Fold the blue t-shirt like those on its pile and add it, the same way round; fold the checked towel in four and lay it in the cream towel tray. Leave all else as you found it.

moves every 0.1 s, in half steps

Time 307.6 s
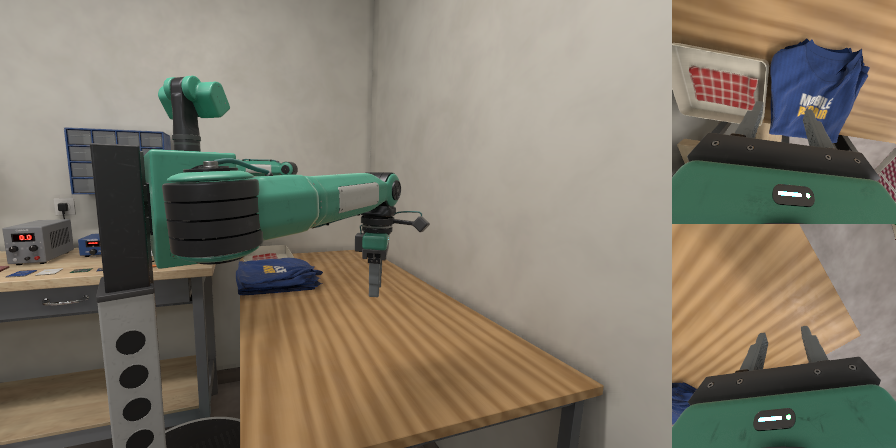C509 R520561415500600500478500402050e463510341 L444547622499600503528503404060e353491638

L541482439498500500500
L539486437e556478496
L539488437496500498500e555478494
L535490442e551484494
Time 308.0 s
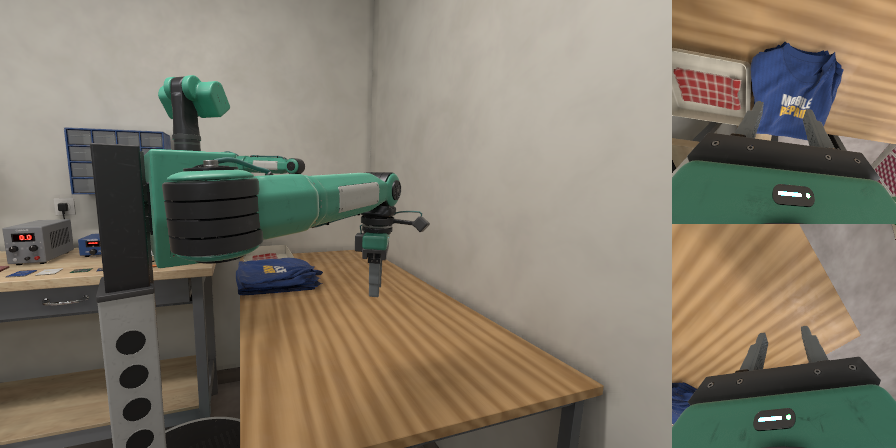C509 R520561415500600500478500402050e463510341 L454544609499600501528501404060e365486637

L528494450e547488494
L521496462
L514498475
L505498488
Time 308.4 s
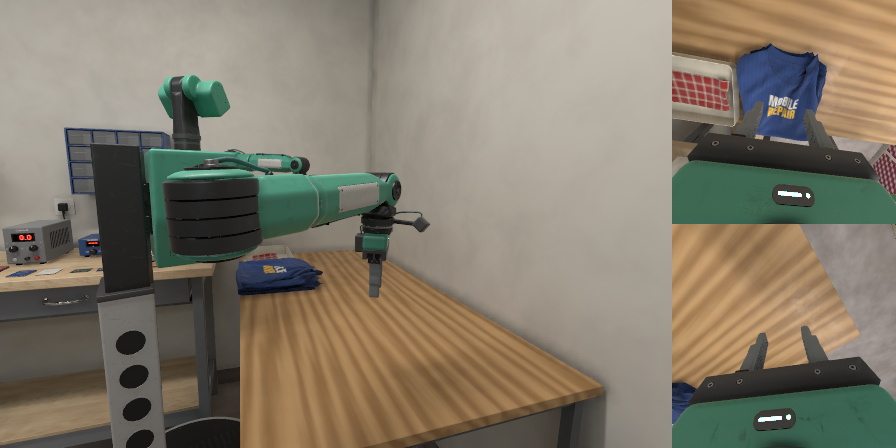C509 R520561415500600500478500402050e463509341 L459543600500600501528501404060e373484636

L498498496
hold
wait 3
L498498502
hold
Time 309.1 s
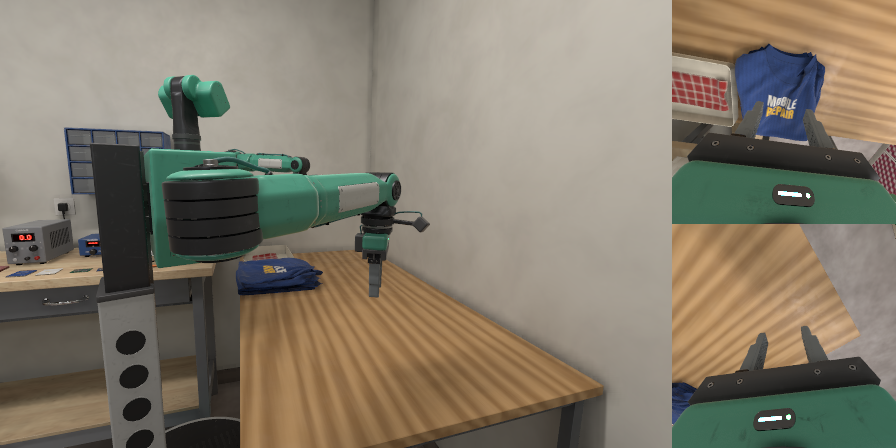C509 R520561415500600500478500402050e463510341 L459543600500600500528500404060e373484636

hold
L496500502
hold
hold
L509498485
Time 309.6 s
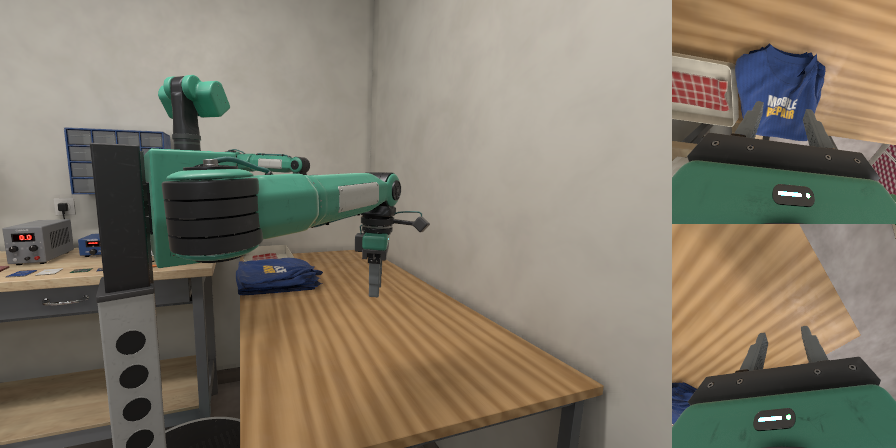C509 R520561415500600500478500402050e463510341 L459543600500600500528500404060e373484636

L522498470
L538498451
L547500435e572484479
L550500428e576480474
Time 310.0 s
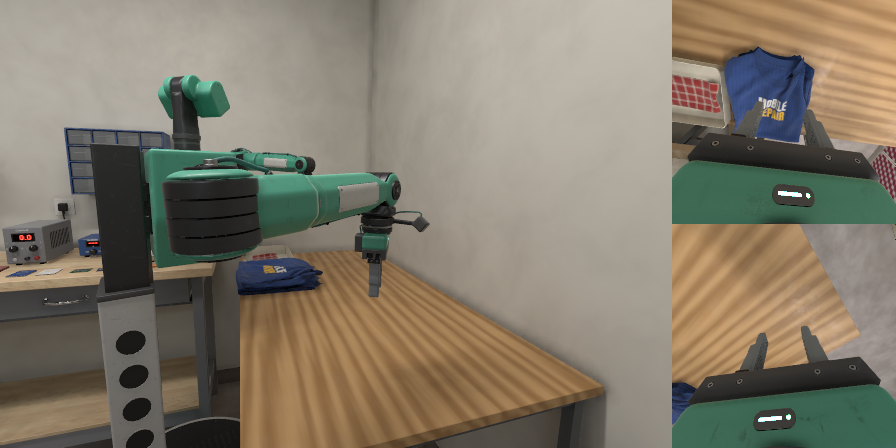C509 R520561415500600500478500402050e463510341 L467544590500600500528501404060e384482633

L548498427
L544498429
L544498429
L544498429e571490463
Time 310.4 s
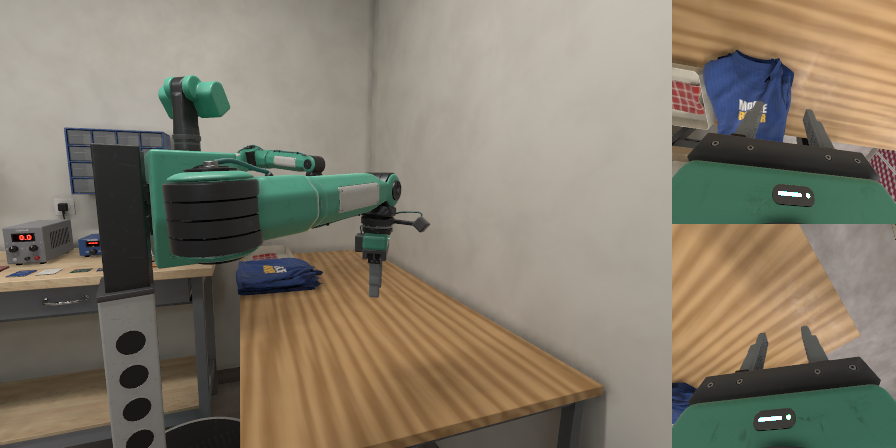C509 R520561415500600500478500402050e463510341 L477543575499600501528501404060e400480626

L542498427e569488459
L540500425e570494457
L538504425e568498455
L538506425e566500453
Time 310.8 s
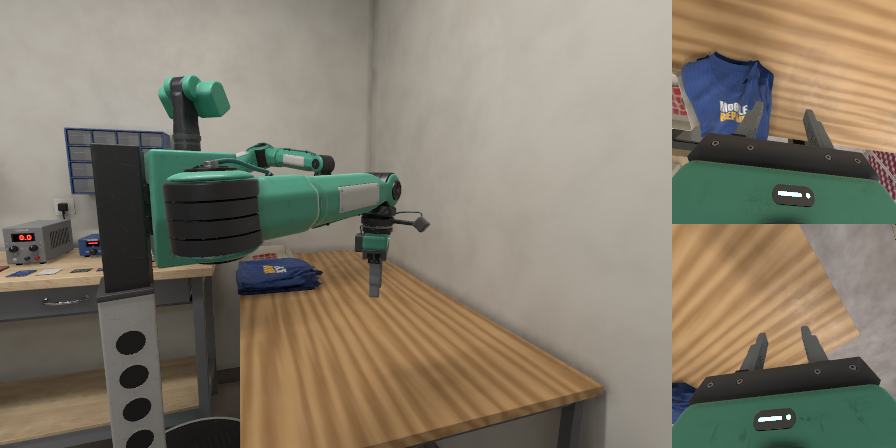C509 R520561414500600500478500402050e463510341 L486544558499600501528501404060e415477617

L538508425e564502451
L536510425e562502447
L534512426
L531510432
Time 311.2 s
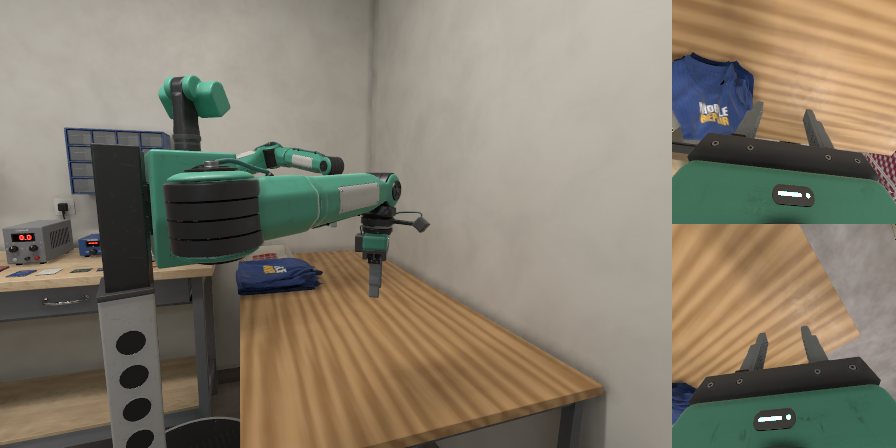C509 R520561414500600500478500402050e463510341 L495546542499600501528501404060e428478606

L525508442
L518508455
L510506471
L503502486
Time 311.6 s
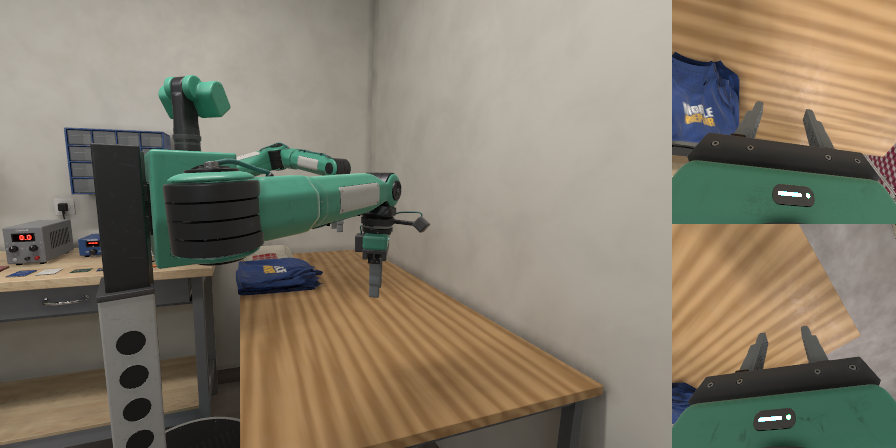C509 R520561414500600500478500402050e463510341 L500548532499600501528501404060e435480598

L498498496
hold
hold
hold
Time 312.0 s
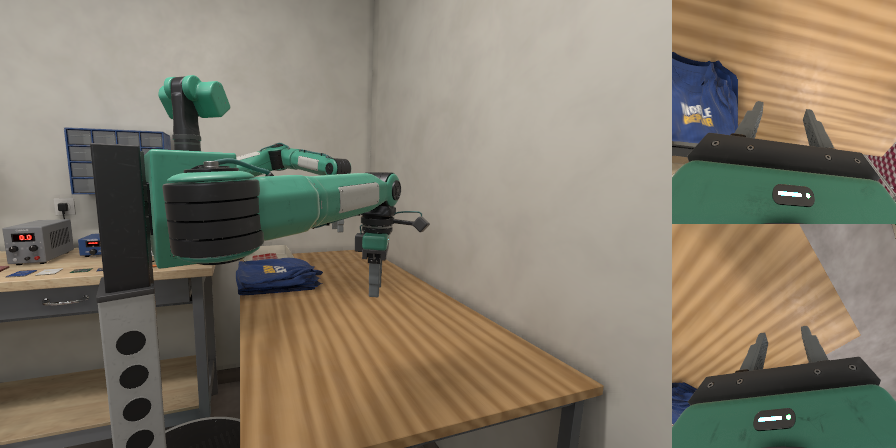C509 R520561415500600500478500402050e463510341 L500548531500600500528500404060e436480598

hold
hold
hold
hold
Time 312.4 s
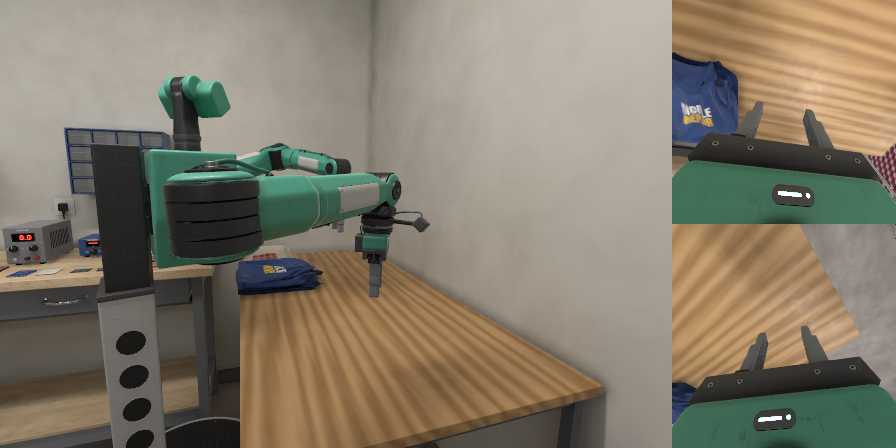C509 R520561415500600500478500402050e463510341 L500548531500600500528500404060e436480598

done
